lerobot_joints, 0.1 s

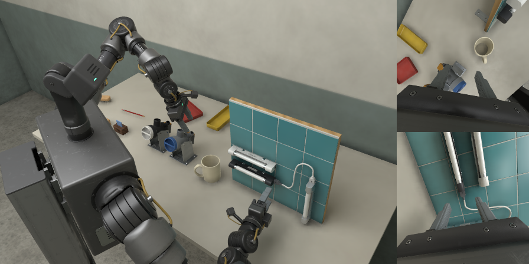R joints 20 44 -66 109 32 -10 128, 557 -175 126, 88 48 0, 0 -1 100, 58. L joints 118 36 -113 134 -71 -7 -41, 473 233 253, 33 -2 -94, -68 -70 -22, 59. Torso joints 772. Base. Camera -6 -815 1081, 35 71 -61, 86 -50 -9
{"right_j1.pos": 20.4, "right_j2.pos": 43.8, "right_j3.pos": -65.7, "right_j4.pos": 109.1, "right_j5.pos": 31.9, "right_j6.pos": -9.8, "right_j7.pos": 127.7, "right_grip.pos": 53, "left_j1.pos": 117.7, "left_j2.pos": 36.0, "left_j3.pos": -113.3, "left_j4.pos": 133.6, "left_j5.pos": -70.7, "left_j6.pos": -7.4, "left_j7.pos": -40.7, "left_grip.pos": 53, "t1.pos": 771.5, "forward.pos": 0.0, "left.pos": 0.0, "turn_left.pos": 0.0}

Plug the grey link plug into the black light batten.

{"done": true}
